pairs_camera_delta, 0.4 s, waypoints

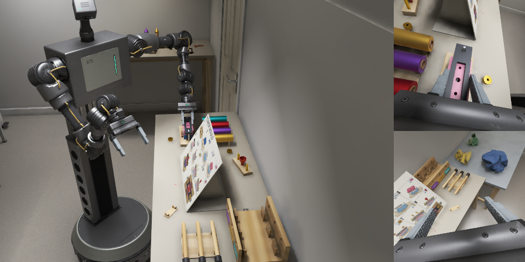R -249 64 1362, 53 84 -7, -69 38 -62, 106. L -53 -47 2001, 5 97 -22, -100 4 -7, 43. Base. Camera 1968, 0 -85 -53

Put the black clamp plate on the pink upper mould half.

R: position x=+0 y=+0 z=-1 | L: position x=+0 y=+0 z=+0 rotation rx=+0.5 ry=-0.6 rz=+0.0 grip=+13
